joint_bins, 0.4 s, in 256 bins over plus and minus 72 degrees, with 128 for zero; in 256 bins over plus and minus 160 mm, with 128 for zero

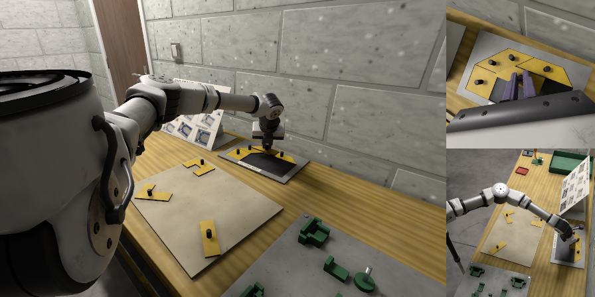R joints -50 92 107 67 109 58 -63, 937 260 61, 42 30 -86, 58 -81 0, 12. Torso joints 681. Base. Camera 251 -205 472, 61 64 -46, 71 -70 -3

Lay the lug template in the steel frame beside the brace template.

129 126 129 126 130 126 128 0 128 128 128 128
